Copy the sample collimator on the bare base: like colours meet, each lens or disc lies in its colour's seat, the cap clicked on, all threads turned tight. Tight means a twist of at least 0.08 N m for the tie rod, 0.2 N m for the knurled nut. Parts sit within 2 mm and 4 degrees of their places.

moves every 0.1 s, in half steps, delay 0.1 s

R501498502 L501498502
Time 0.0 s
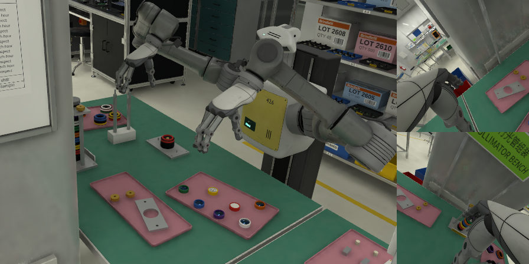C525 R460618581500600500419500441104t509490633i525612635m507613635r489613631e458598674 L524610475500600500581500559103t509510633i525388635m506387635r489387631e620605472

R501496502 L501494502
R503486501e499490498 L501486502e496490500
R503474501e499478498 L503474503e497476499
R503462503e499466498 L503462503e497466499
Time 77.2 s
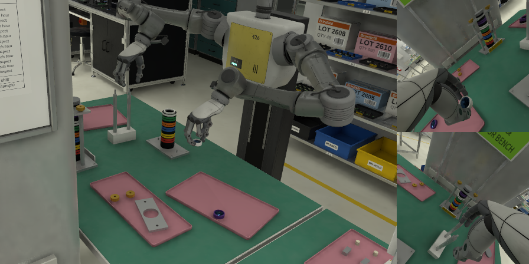C525 R447628622500600500427500432057t513514634i526588635m507588635r489543571e431576720 L513652561499600500581501558027t515472634i526429635m506428636r489453560e618604538

L446464597t500486496
L446462597t499487497e382500514
L446462595t499487497e380494521
L448464594t499486497e384490526
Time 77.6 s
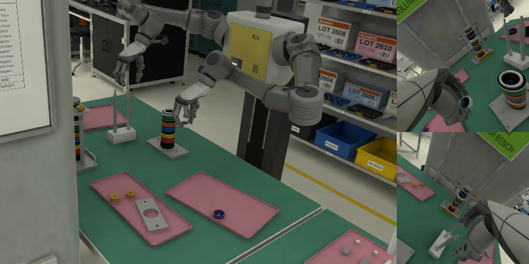C525 R447628622500600500427500432057t513514634i526588635m507588635r489543571e431576720 L501645581499600500581501558027t515472634i526429635m506428636r489453560e595606540

L452468588t499486497
L455474581t499486496
L464486569502502499500t499486496
L473498555t499486496
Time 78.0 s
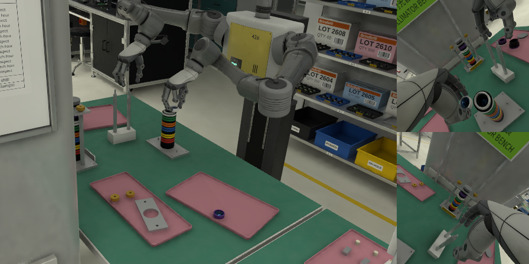C525 R447628622500600500427500432057t513514634i526588635m507588635r489543571e431576720 L491639599500600500581500558027t515472634i526429635m506428636r489453560e572605546

L484508532t499486497
L493510515t499486497
Lt499486496
L503502501t499486496
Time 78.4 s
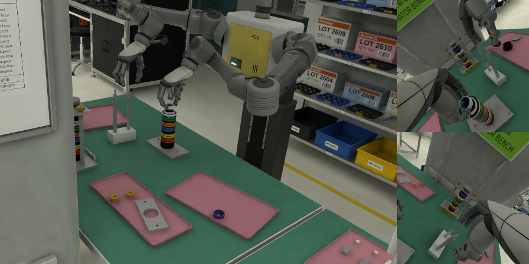C525 R447628622500600500427500432057t513514634i526588635m507588635r489543571e431576720 L487641606500600501582500558027t515472634i526429635m506428636r489453560e563606551

Lt499486496
Lt499487496
Lt498487497
Lt498486497
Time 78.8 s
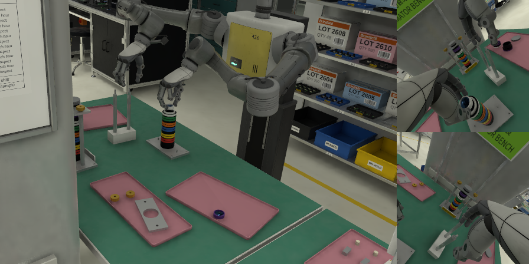C525 R447628622500600500427500432057t513514634i526588635m507588635r489543571e431576720 L487641606500600501582500558027t515472634i526429635m506428636r489453560e563606551

Lt498486497
L504498500498500501500t498486497
R506498498 L506498498t498486496
L506498498t498486496
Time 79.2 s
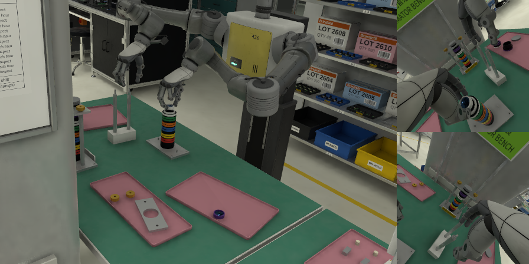C525 R447628622500600500427500432057t513514634i526588635m507588635r489543571e431576720 L487641606500600500582500558027t515472634i526429635m506429636r489453560e563606551

Lt498486496
L504498499t498486496m501507497
Lt498486496
Lt498486497
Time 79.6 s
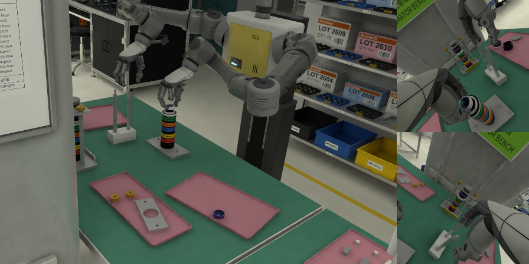C525 R448628621500600500427500432057t513514634i526588635m507588635r489543571e431576719 L488641605500600500582500558027t515472634i526429635m507428635r489453560e564606551

Rt501503500i500496500m500496500 L502504499t498486497
R504500500t501507500i500493500m500493500 L502512499t498486497
Rt502510500i500490500m500490500 L502516499t498486497
Rt502511500i500489500m500490500 L502512499t498486497
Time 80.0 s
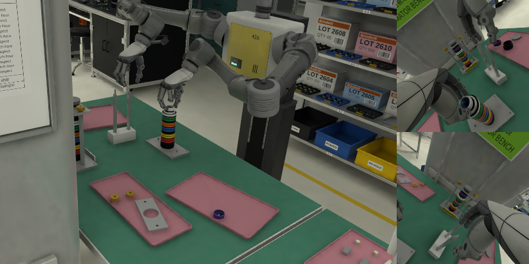C525 R448628622500600500427500432048t513519634i526582635m507582635r489543571e431576719 L488643605500600500582500558027t515472634i526429635m508428635r489453560e564607551

Rt502510500i500493500 L503506501t498486496
Rt500503500i500495500m500495500 L503500501t498486496m499506498
Rt500503500i500496500m500496500 Lt498486496
Ri500498500m500499500 Lt498486496
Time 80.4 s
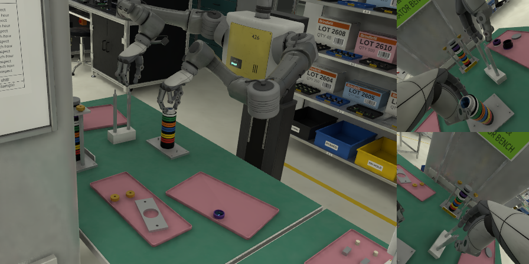C525 R448628622500600500427500432029t515528634i526573636m507573635r489543571e431576719 L487644605500600500582500558027t515472634i526429635m507429635r489453560e564608551

R502506499t500507499i499496499m500497499r500500498 Lt498486496
R502522499t500502500i500499500m500499500r501500500 Lt498486496
R502544499t500503499i500498499m500498499r500501500 Lt498486496
R502562499t500498500i500501500m500500501r500500501 Lt498486496
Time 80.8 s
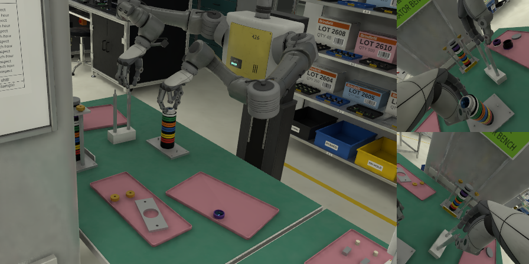C525 R448631621500600500427500432022t516532634i526570635m507571635r490543571e431577719 L487644605500600500582500558027t515472634i526429635m507428635r489453560e564608551

R503568501 Lt497486496
R503560501 Lt497486496
R504544500 Lt497486496
R504528499 Lt497486496
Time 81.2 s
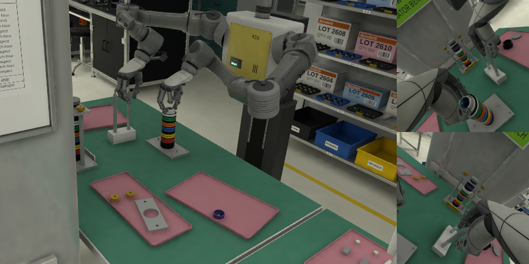C525 R447645621500600500427500432024t515531634i525570635m507571636r489543571e431584719 L487644605500600500582500558027t515472634i526429635m507428635r489453560e564608551

R502516499m500500499 Lt497486497
Lt497486497
Lt497486497
Lt497486496
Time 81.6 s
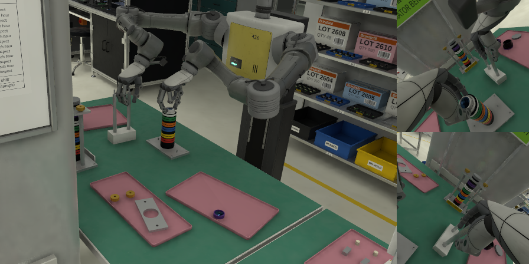C525 R447648621500600500427500432024t515531634i525570635m507570635r489543571e431586718 L487644605500600500582500558027t515472634i526429635m507429635r489453560e564608551

Lt497486496
Rt500502500i500498500m500497500 Lt498493498i500503499m500503499
R501500497t501504500i500497500m500496500 L504496499t500500501i500501500m500501500
R499500498i500496500m500496500 Lt500501500i500499500m500499500
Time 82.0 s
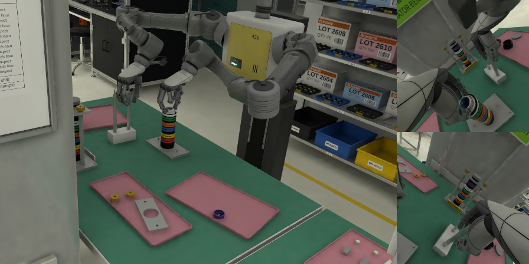C525 R447648621500600500427500432022t515532634i525569635m507569635r489543571e431586718 L487644605500600500582500558028t515473634i526429635m507428635r489453560e564608551

Ri500496500m500496500
Rt500503500i500496500m500496500 Lt500500499i500498500m500499500
Ri500496500m500496500 Lt500501500m500498500
Rt500503500i500496500m500496500 L504492499t499505500i500495500m500495500
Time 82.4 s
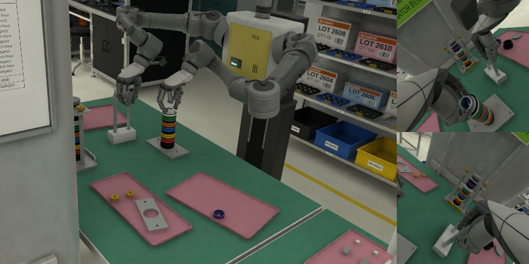C525 R447648621500600500427500432012t516536634i525564635m507564635r489543571e431586718 L488644605500600500582500558030t515474634i526427635m507427635r489453560e564608551

Rt500503500i500496500m500496500 L506482493500504500500t499505500i500493500m500493500r500502505
Rt500501500i500496500m500500501 L514484475500510500500e534480477
Rt500498500i500496500m500501500 L527498447500516500500r500501506
Rt500501500i499500500m500499499 L538514424500520500500r500501506
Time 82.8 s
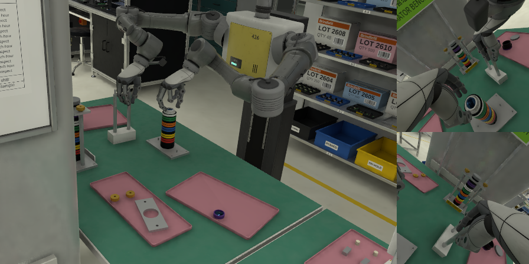C525 R447648621500600500427500432009t516537634i526560635m507562636r489543571e431586718 L489642601500600500584500554042t514479634i526420635m507420635r489455565e567606549

Rt501508498i499498499m500495498r500500499 L544526411501522502500m500499500
R504494499t501514496i499497498m499493497r500500497 L544530407501522502500r500501504
R503484501t501512496i499495498 L545532404500520500500
R503470501t501511496r500500497 L544534407500520500500e615488481
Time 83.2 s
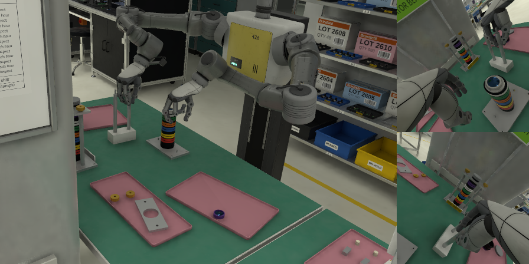C525 R447648621500600500427500432006t517538634i525560635m507561635r489543569e431586718 L497647583500600500592500540043t514479634i526420635m507419635r489456571e590606541

R503456501t501512496i499494498m500493497r500500497 L544534407500522500500e607484488
R505442496t501513496i499493497m500492497r500500497 L544534407500522500500e596482494
R508436488t501514495i499492497r500500497 L546534406501520502500e585476498
R520448469500502500500t501514495m500492496r500501497 L544534407501520502500e573472501
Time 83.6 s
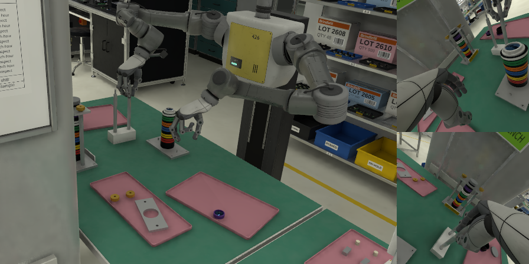C525 R447638620500600500427500432005t517539633i526559635m506560635r489543566e431582718 L506655563500600500597500525043t514479634i526420635m507419635r489456571e612603538

R535476444t500514495m500492496r500501497 L543534405500520500500e561474503
R544498424t500514496r500501497 L543534405500520500500
R550510417t500514495r500501498 L543534405500520500500
R557512423t500514495r500501498 L542532407500522500500
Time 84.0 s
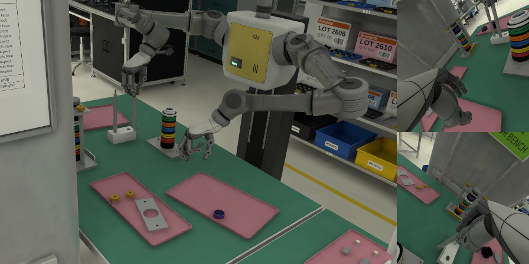C525 R455635608500600500426501433004t517539634i526559635m507560635r489545562e431581705 L515663543500600500600500510043t514479634i526420635m507419635r489456571e626597538

R565512435499502503500t500514495r500501499 L543532409498522501500
R573514449t500514495r500501499 L543530409498520501500
R582514463t500514496 L545532409498520501500
R585514477t500514496 L541530410498522501500
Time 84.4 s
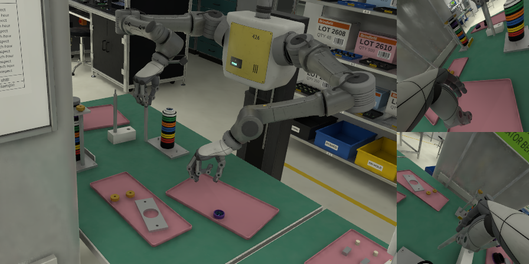C525 R468638594499600500425500434004t517540633i526559635m507560635r489546560e436584685 L524670523500600500600500495043t514479634i526420635m507419635r489456571e631592539

R584514490t500514495 L538530418500522500500
R579510500499502498500t500514495 L533526428499522498500
R571508508t500514495m499491496 L528522443499522498500
R560506512t500514495 L521514458497520499500
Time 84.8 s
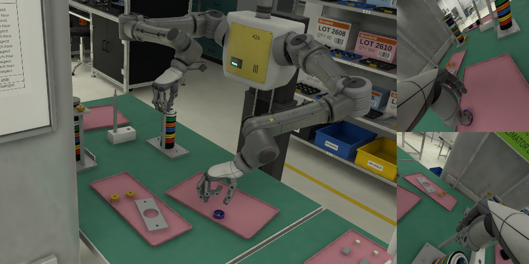C525 R486641592500600500425500434004t517540634i526559635m507560635r489546560e442586671 L532677505500600501598500479043t514479634i526420635m507419635r489456571e628595538

R550506513500500500500t500514495 L516510473497516499500
R540504511t500514495 L508504486
R531502508t500514495e512512481 L503498497500504500500
R519500506t500513495m500491495e508512488
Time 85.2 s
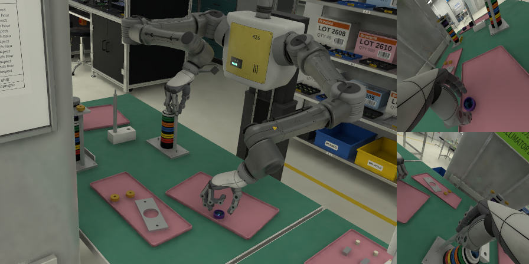C525 R495643593500600500425500434004t517540634i526559635m506560635r489546560e446588664 L534679500500600500595500470043t514479634i526420635m507419635r489456571e624600538

R510498505500502500500t500513495
R506498504t500513495 L499498503
Rt500514495
Rt500514496
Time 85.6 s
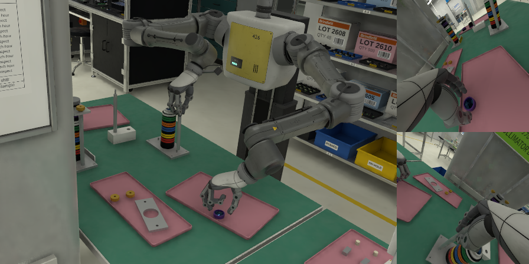C525 R498643594500600500424500435004t517540633i526559635m506560635r489546560e447589662 L534679500500600500595500469043t514479634i526420635m507419635r489456571e624600538

Rt499514496
Rt499514495
Rt499514495
Rt499514495
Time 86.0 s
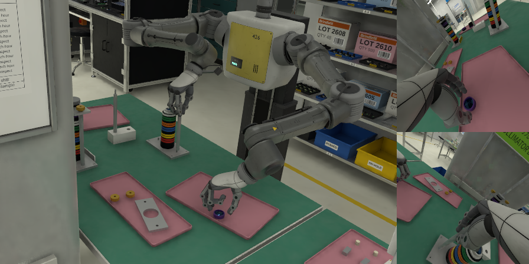C525 R498643594500600500424500435004t517540634i526559635m506560635r489546560e447589662 L534679500500600500595500469043t514479634i526420635m507419635r489456571e624600538

Rt499514495
Rt499514495
Rt499514495
Rt499514495
R498496505t499514495 L498496507
Rt499514495
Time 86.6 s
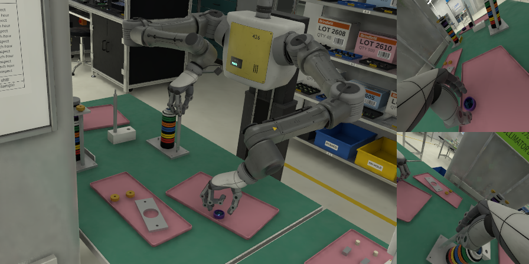C525 R498643594500600500424500435004t517540634i526559635m506560635r489546560e447589662 L534679499500600500595500470043t514479634i526420635m507419635r489456571e624600538

Rt499513495
Rt499513495 L499496503
R501498504t499514495
Rt499514495 Li500501500m500501500
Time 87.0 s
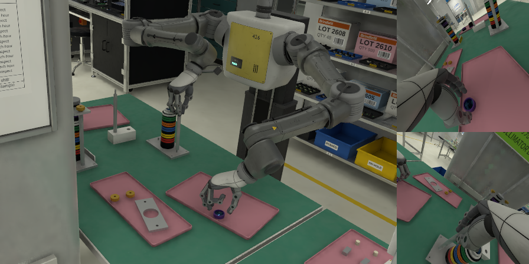C525 R497643594500600500424500435004t517540634i526559635m506560635r489546560e447589662 L534679500500600500595500470043t514479634i526420635m507419635r489456571e624600538

R500498504t498514495 L501506504t500498500
Rt498514495 L502518506t500493499i499504499m500504499r500500498
R497498503t498514495 L500522504t500499500i500501500m500502500r500501500
Rt498514495 L499516503t500496500i500502500m500502500
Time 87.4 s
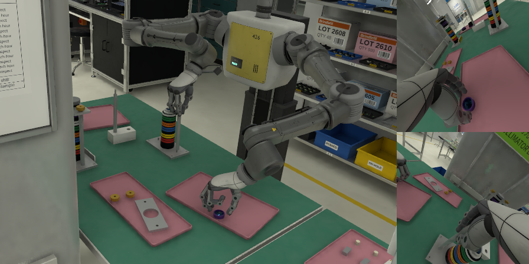C525 R497643594500600500424500435004t517540634i526559635m506560635r489546560e447589662 L534681500500600500595500469039t514477634i526421635m507421635r489456571e624601538

Rt498513495 L501506504t500502501i500499501m500499501r500500501
R500498504t498514495 Li500499500m500499500
R500498504t498513495
R500502504t498514495
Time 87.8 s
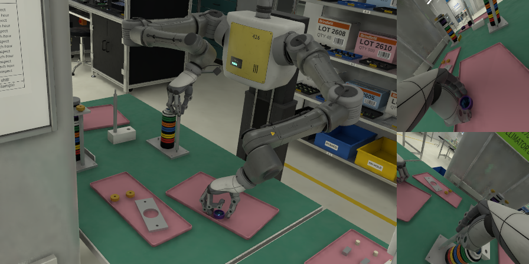C525 R497644594500600500424500435004t517540633i526559635m506560635r489546560e446589663 L534683500500600500595500469038t514476634i526422636m507421636r489457571e623602539

R499504503t498514495
R501506502t498514495
R503506503t498513495
R505504502t498513495
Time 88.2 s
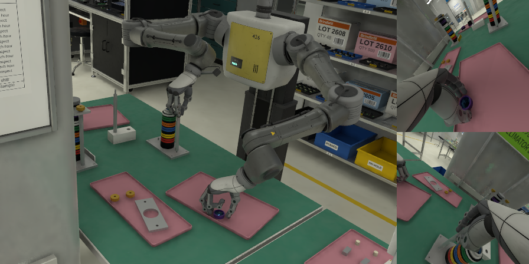C525 R497645594500600500424500435004t517540633i526559635m506560635r489546560e446590663 L534683500500600500595500470039t514477634i526421635m507421635r489456571e623602539

R501502504t498515495i498494498
Rt498514495 L499498503
Rt498514495
Rt498514495
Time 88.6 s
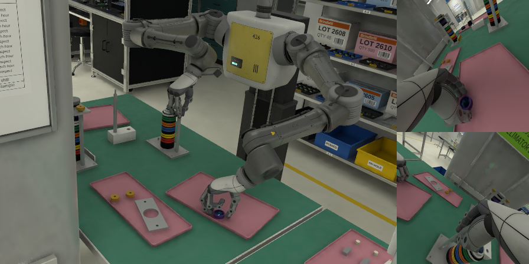C525 R497646594500600500424499435004t517539633i526558635m506559634r489546560e447590662 L534683500500600500595500470039t514477634i526421635m507421635r489456571e623602539

Rt498514495
Rt498514495
Rt498512496i498495498m500493497
Rt499505499i499498499m500497499
Rt500499500i501500500m500501500
Ri500501500
Rt500499500i500501500m500501500
R500490504m500501500
R501474504t500498500i500502500m500502500e499474498
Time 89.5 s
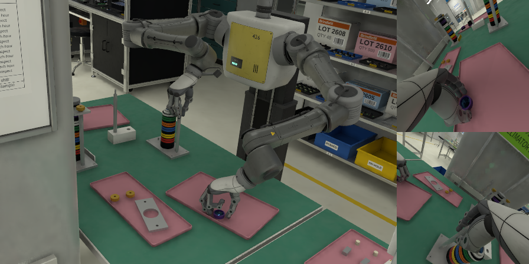C525 R497646594500600500424500435008t516537634i526561635m506561635r489546560e447590662 L534683500500600500595500470039t514477634i526421635m507421635r489456571e623603539

R510464515t500497500i500502500m500503500e500450496
R518462532t500498500m500502500e504442499 Le491496499
R506474540t500500499e495446510
R485486540t500502500i497492497m500498499e481464530
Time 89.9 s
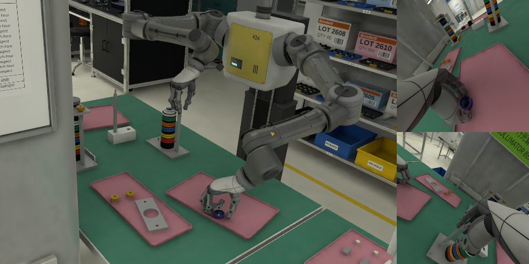C525 R499640597500600499424499435018t516535634i529573638m506565635r489546560e447582662 L534683500500600501595500469039t514477634i526421635m507421635r489456571e623602539

R467494504i495485496
R462496455t500501500i494479494
R487498432i497484495
R518500444i500499499m500501500r500499503
